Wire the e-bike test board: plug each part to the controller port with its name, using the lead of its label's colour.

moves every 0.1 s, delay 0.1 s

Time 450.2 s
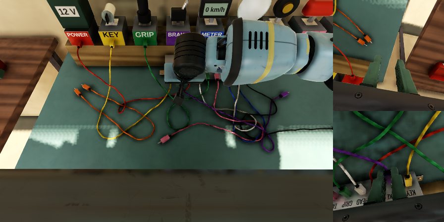C560 R515609337500592539400500501011e589547296 L401568313501595531400500502027e357538236 E500560

R500500507
R500500507
R500500509
R500500510
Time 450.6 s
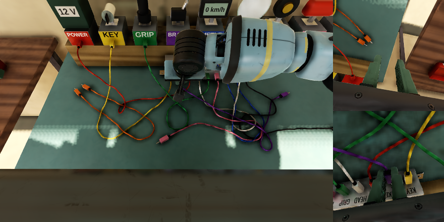C560 R515609340500592539400500501011e588547296 L401568313501595531400500502027e357538236 E500560

R500499508
hold
hold
hold
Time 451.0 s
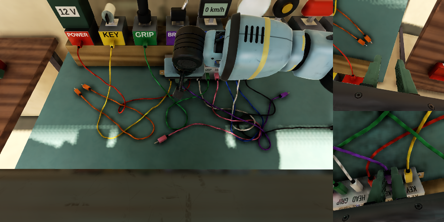C560 R515609341500593538400500501011e587548297 L401568313501595531400500502027e357538237 E500560

hold
R500501512503500500500
R500501518505500500500
R500501520505500500500
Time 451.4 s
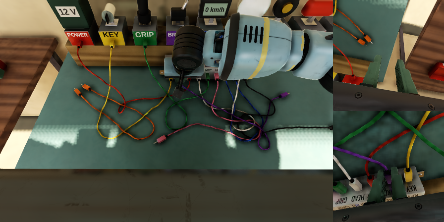C560 R515609343501592539400501501011e587548297 L401568313501595531400500502027e356538237 E500560

R500501522505500500500e497498501
Re498497501
R500501518
R500501510503500501500
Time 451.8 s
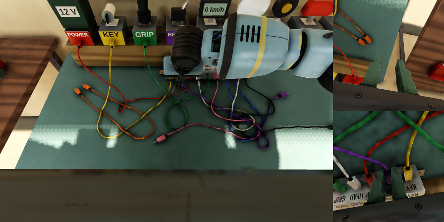C560 R515609344501592540400501501011e586547298 L401568313501595531400500502027e356538237 E500560

R500500504501500501500
R500500503
R500500503
hold
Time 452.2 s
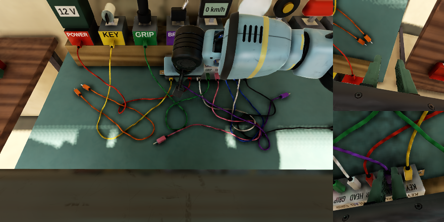C560 R515609343501592540400501501011e587547297 L401568313501595531400500502027e357538236 E500560

hold
R500500501
R500500499501500500510
R500500499501500500509
hold
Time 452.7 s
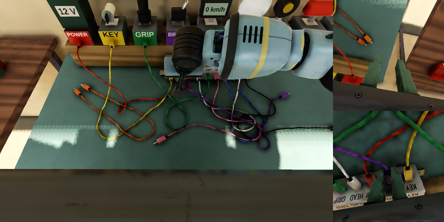C560 R515609343501592540400501501021e587547296 L401568313501595531400500502027e357537236 E500560

hold
hold
hold
R500491497
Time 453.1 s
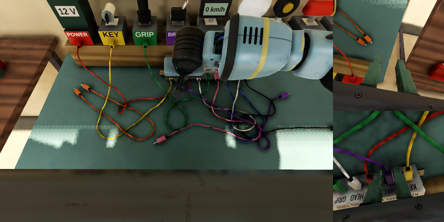C560 R515609343501591541400500501020e587547296 L401568313501595531400500502027e357537236 E500560

R500480494
R500469491e504482500
R501462488499501500500e504478500
R505458484498505501500e508477498
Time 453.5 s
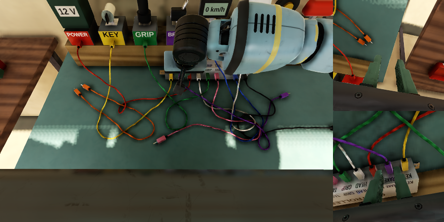C560 R515597339501591540400500501020e589540296 L401568313501595531400500502027e357537236 E500560

R512459482498509502507e512479496
R527466485497512502500e521482492
R541477489496515502500
R549488494496517502500
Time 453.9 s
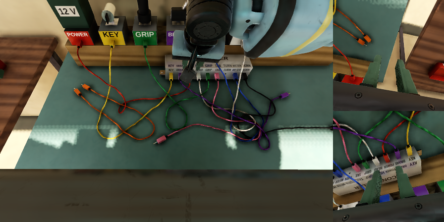C560 R526582333504593536402498518027e598533293 L401568313501595531400500502027e357537236 E500560

R551496496497517501500
R552500496497517501500e533500481
R552500496497518501500e533499479
R552500497497518501500e531500478
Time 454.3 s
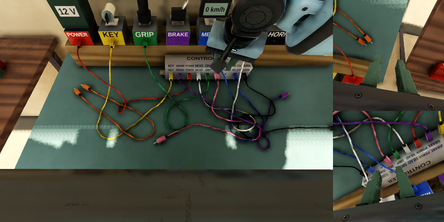C560 R548581330511595530410497543027e613533284 L401568313501595531400500502027e357537236 E500560

R552501497497518501500e529500477
R552500498498518500500
R552500497498517500500
R552502497499517500500
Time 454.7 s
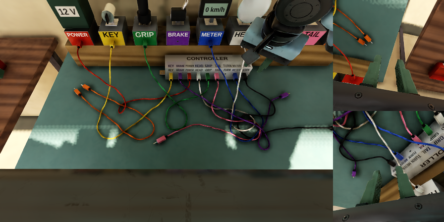C560 R570582329517596523424498565027e625534274 L401568313501595531400500502027e357538236 E500560

R551504497499518499500
R550512497499518499500
R547520498499516499500e517506478
R543528498500515499500e513507482
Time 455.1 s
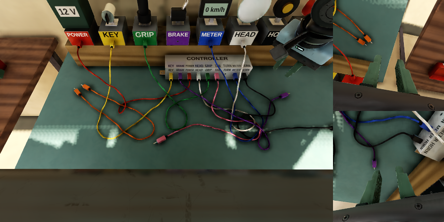C560 R592587327523596517443499582027e633537264 L401568313501595531400500502027e357538236 E500560

R538533498500514498500
R531536497500512498500
R521534498500510499500
R510529498500506499500
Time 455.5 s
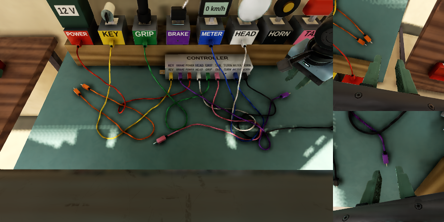C560 R605600326528595512459501591027e636541259 L401568313501595531400500502027e357537236 E500560

R503522499500503499500
R500512499
R500504499500501500500
hold
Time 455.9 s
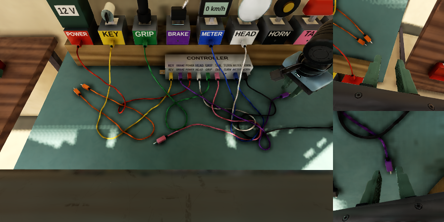C560 R606606326529595511462501593027e636543259 L401568313501595531400500502027e357537236 E500560

hold
R499507501500501500500
R499514501500503500500
R500517501500503500500
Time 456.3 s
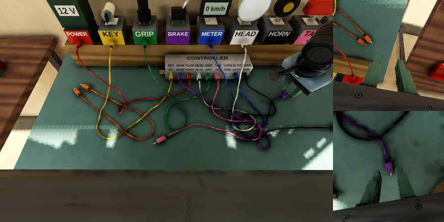C560 R606609326529595510464501593027e635544260 L401568313501595531400500502027e357537236 E500560

R500514501
R500511500
R500507500e499499501
R500503500
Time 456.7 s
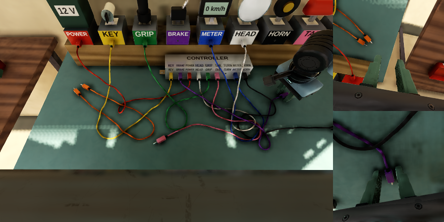C560 R606614326529595510465501594027e635546260 L401568313501595531400500502027e357537236 E500560

hold
hold
R500502500500500500473
hold
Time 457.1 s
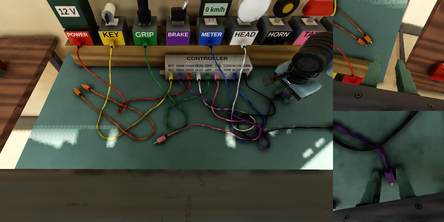C560 R606615326529595510466501594027e635546261 L401568313501595531400500502027e357538236 E500560

hold
hold
hold
hold
R501491500
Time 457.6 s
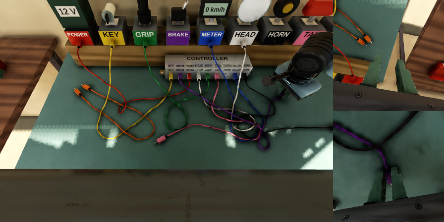C560 R605615326529595510466501594011e635546261 L401568313501595531400500502027e357538236 E500560

R500480500499499501500
R496466501499494501500
R489459501499489501500
R477456502499486501500
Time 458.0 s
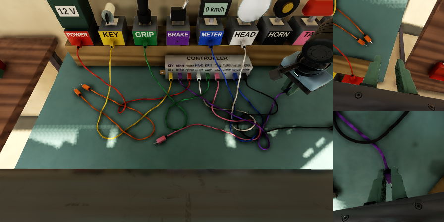C560 R604602326527596512458501591011e636542259 L401568313501595531400500502027e357537236 E500560

R466458503499485502500e492484513
R460462504499485502500e487483519
R457465504499485501500
R452473504499484501500
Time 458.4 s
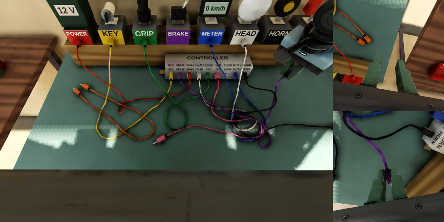C560 R588584328522596516438501579011e631535266 L401567313501595531400500502027e357537236 E500560

R447483504499483501500
R445493504499483501500
R443498505500482501500e473496526
R443500505501482501500e471496525
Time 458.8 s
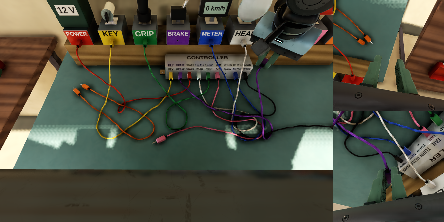C560 R567580329517597519422501563011e623533275 L401567313501595531400500502027e357537236 E500560

R443500505501481501500e468497525
R443502505501481500500e464500525
R443500507501482500500e463500523
R444500508502482500500e463499520
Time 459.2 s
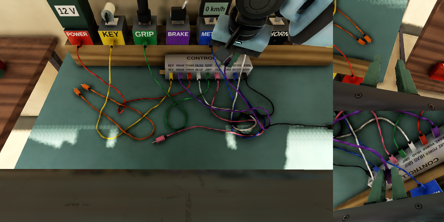C560 R540581333510596525407500536011e605533289 L401568313501595531400500502027e357537236 E500560

R445502510502482500500e462501518
R448503517502482500500e460501516
R454508525502483500500e462504513
R467512533503486499500e466505510
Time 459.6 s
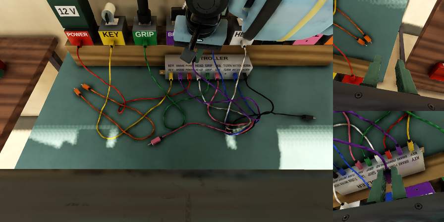C560 R518583340503596529401500510011e588533296 L401568313501595531400500502027e357537236 E500560

R481514536502490499500
R493511533501495500500
R499508525
R501504514
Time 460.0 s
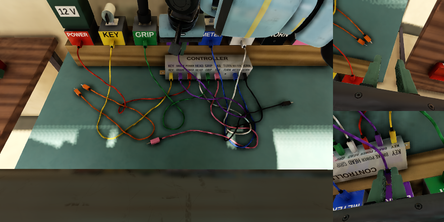C560 R512587353501595530400500501011e579536299 L401568313501595531400500502027e357537236 E500560

R501501504501500500500
hold
hold
R500501504
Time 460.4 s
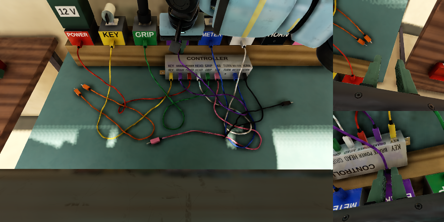C560 R513588355501595531400500501011e579537299 L401568313501595531400500502027e357538236 E500560

R500501507
R500500507
R500500507
R500500509
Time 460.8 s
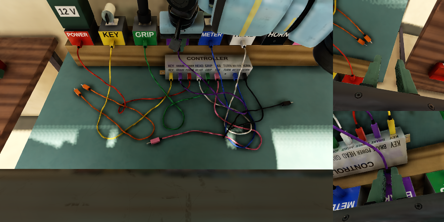C560 R513588357501595531400500501011e577537299 L401568313501595531400500502027e357538236 E500560

R500500510
hold
R501500507
hold
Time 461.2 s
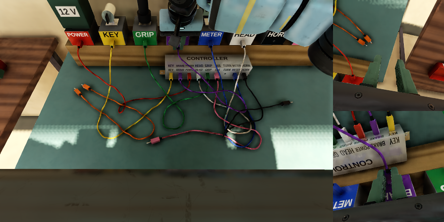C560 R513588359501596530400500501011e576537300 L401568313501595531400500502027e357538237 E500560

hold
R500501512503500500500
R500501518505500500500
R500501521
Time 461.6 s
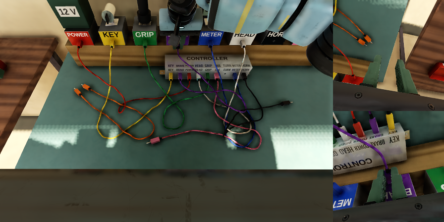C560 R512588361501595530400501501011e574538300 L401568313501595531400500502027e356538237 E500560

R501501523506500501500
hold
R500501517505500501500
R500500508503500501500
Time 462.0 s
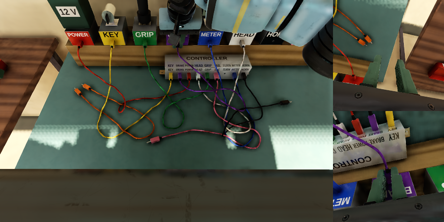C560 R512588362501595530400501501011e574538301 L401568313501595531400500502027e356538238 E500560

R500500499500500501500e505496500
R500500497
R500500497
hold
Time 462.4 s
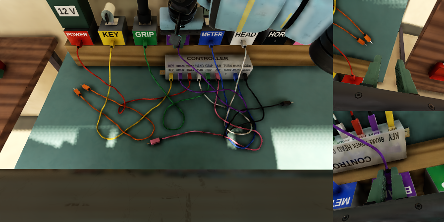C560 R513588360500595531400500501011e576536299 L401568313501595531400500502027e357537236 E500560

hold
R500499501
R500499504499500500510
R500500504499500500509
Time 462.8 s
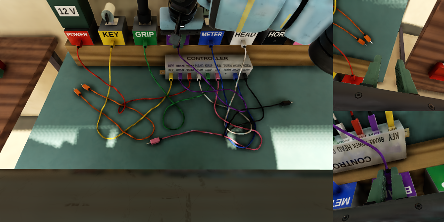C560 R513587361500595530400500501020e575537299 L401568313501595531400500502027e357537237 E500560

hold
hold
hold
R500499500
hold
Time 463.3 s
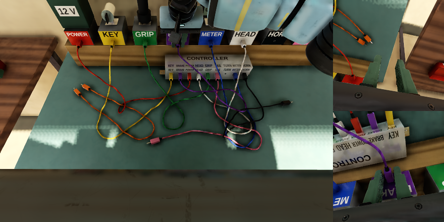C560 R513587362500596530400500501020e574537299 L401568313501595531400500502027e357537236 E500560

hold
hold
R500491496
R500482490500501500500
R500479479500504500500
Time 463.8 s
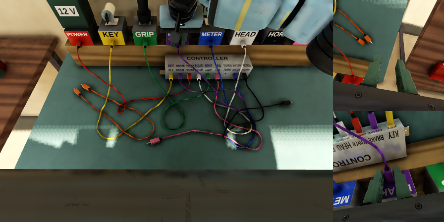C560 R513585360500596530400500501020e575535299 L401568313501595531400500502027e357537236 E500560

R502483467499507500500
R510490461498512501500e521493496
R522497461497516501507e528496494
R535503469497518501500e535498491
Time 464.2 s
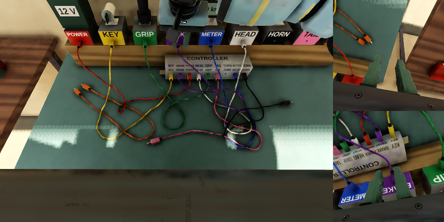C560 R515579347503596528401499514022e584532297 L401568313501595531400500502027e357537236 E500560

R543506477497519501500
R547505483497519501500
R548503486497519501500
R548501488498519500500
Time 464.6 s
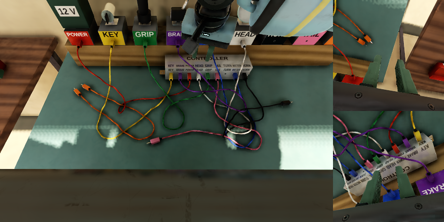C560 R533580337509597523409499541027e600533291 L401568313501595531400500502027e357537236 E500560

R548500488498519499500e532499483
R548500488499518499500e531497481
R549501488499519499500e533500478
R548503489499519500500e531502477
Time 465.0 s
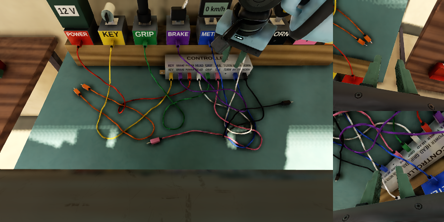C560 R554580331515597518423500564027e614533283 L401568313501595531400500502027e357537236 E500560

R548506489499519499500
R548508489500518498500
R548512489500518498500
R548517489500518498500
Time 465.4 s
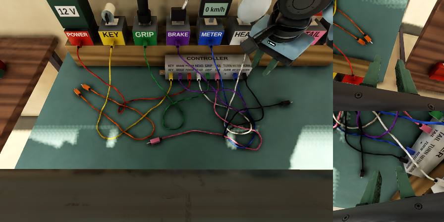C560 R575583326521597512444502583027e626536272 L401568313501595531400500502027e357537236 E500560

R548522489501518498500e522508474
R546526489501518498500e520507474
R543529490501517498500e517509476
R536529491501516497500e511509483
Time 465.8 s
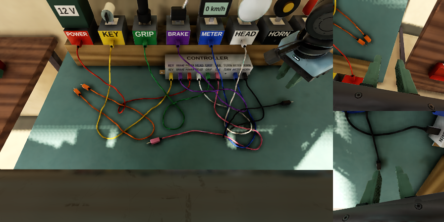C560 R594593321526596507468502595027e635539261 L401568313501595531400500502027e357537236 E500560

R529529492502514497500
R516525495502510498500
R505521497501505499500
R500512500500502500500
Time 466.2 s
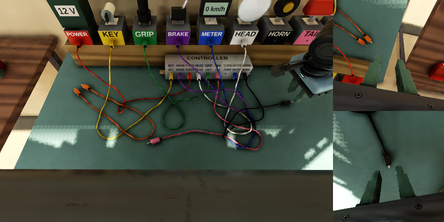C560 R605605318530595504486501599027e637543258 L401568313501595531400500502027e357537236 E500560

R499504501
hold
hold
R498507500
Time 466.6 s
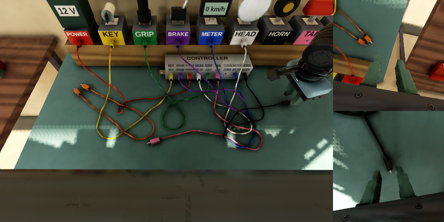C560 R604607318530595503487501599027e637543258 L401568313501595531400500502027e357537236 E500560

R497514501500501500500
R498516500
R500514500500501500500
R500511500
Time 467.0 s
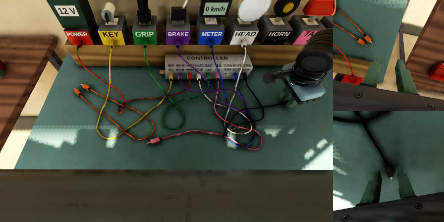C560 R604612318530595503488501599027e636545259 L401568313501595531400500502027e357537236 E500560

R500507500
R500503500
hold
hold
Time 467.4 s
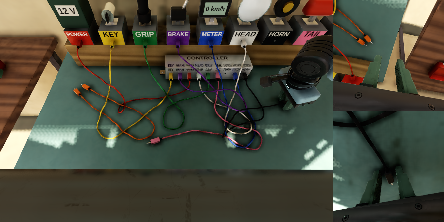C560 R604614318530595503488501599027e636546259 L401568313501595531400500502027e357537236 E500560

R500502500500500500473
hold
hold
hold
hold
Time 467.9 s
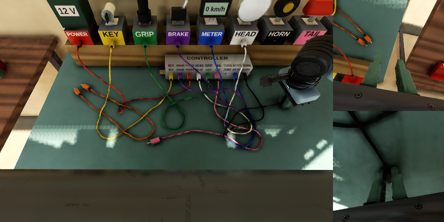C560 R604614319531595503489501599011e636546259 L401568313501595531400500502027e357537236 E500560

hold
R500492500
R500482500500498500500
R500477501499493501500
R500480500498487502500e504489494
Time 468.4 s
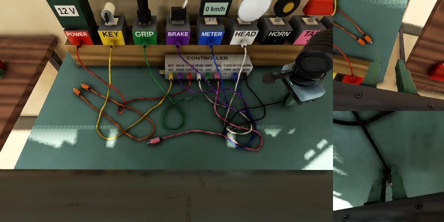C560 R604608319530595504484501599011e636544258 L401568313501595531400500502027e357537236 E500560

R500481501498484502500
R499480502499482503500
R498479503499482503500
R498479504499482502500
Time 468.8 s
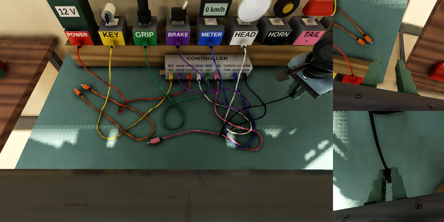C560 R603600319524597509460502591011e638541255 L401568313501595531400500502027e357538236 E500560

R497480507499481501500
R496482509499481501500
R495483511500481502500
R495483512500481502500
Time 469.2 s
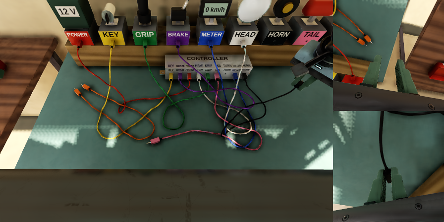C560 R602592323519597514435501576011e639539254 L401568313501595531400500502027e357537236 E500560

R495484512500482501500
R494485513501482500500
R493487515501481500500e498493504
R493488517502481500500
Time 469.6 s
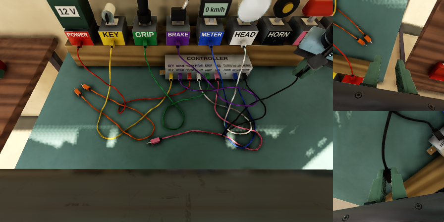C560 R600586328514597519419500559011e638538255 L401568313501595531400500502027e357537236 E500560

R494490517502481500500
R494493518502482500500
R495496519502482499500
R496500520502481499500
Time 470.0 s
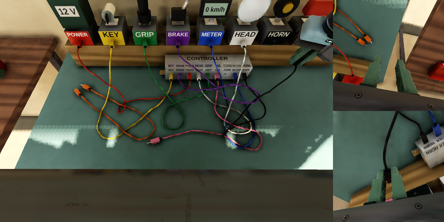C560 R597582337507597525405499531011e636536259 L401568313501595531400500502027e357537236 E500560

R498503520503481499500
R498506520503482499500
R498508523503486499500
R498510525502490499500
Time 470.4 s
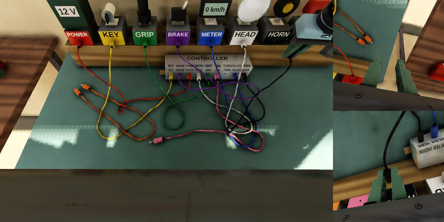C560 R596585346501596530400499506011e634538263 L401568313501595531400500502027e357538236 E500560

R499508524501495499500e489499515
R500506520
R500503512
hold
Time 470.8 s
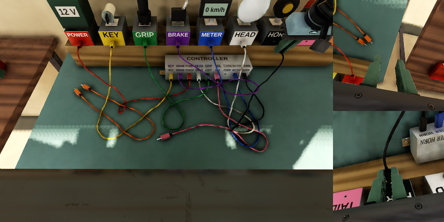C560 R596588354500595530400500501011e630538268 L401569313501595531400500502027e357538236 E500560

hold
R500499500
hold
R500500503
R500500506
